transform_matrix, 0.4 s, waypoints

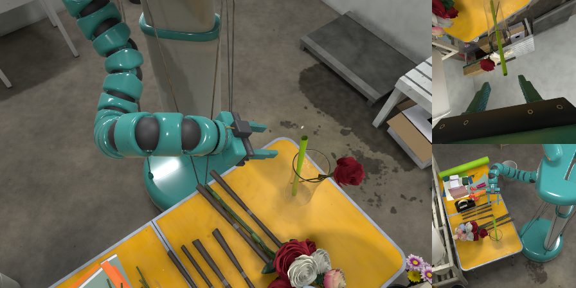R 408 330 448, -38 77 -52, -90 -43 2, 60. Camera 832 296 1115, -51 -10 -85, -16 99 -2
matrix: 0.209 -0.901 -0.381 0.408 -0.476 -0.434 0.765 0.330 -0.854 0.022 -0.519 0.448; gripper: 0.060

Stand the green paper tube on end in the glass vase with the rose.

done
